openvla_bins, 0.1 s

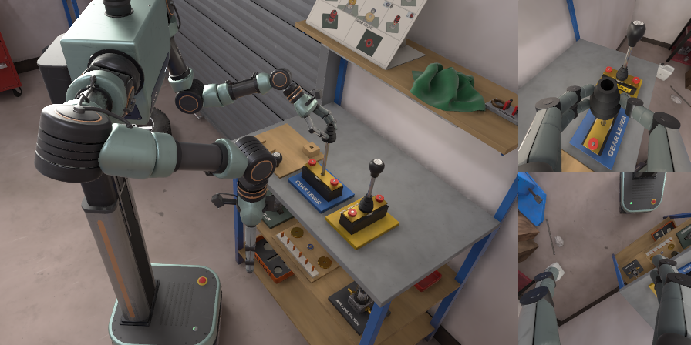R -17 149 979, -2 74 68, 3 -68 74, 126, tips 0 -75 146, 12 74 147, -12 74 147. L 232 -139 1462, 68 73 9, -53 57 -63, 35, tips 0 28 145, 12 -21 147, -12 -27 147. Base. Camera 1152, 2 -74 -68

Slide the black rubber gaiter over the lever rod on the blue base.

128 128 128 128 128 128 255 128 128 128 128 128 128 128 128 128 128 133 132 128 128 128 41 128 128 128 128 128 128 128 128 128 128 128 128
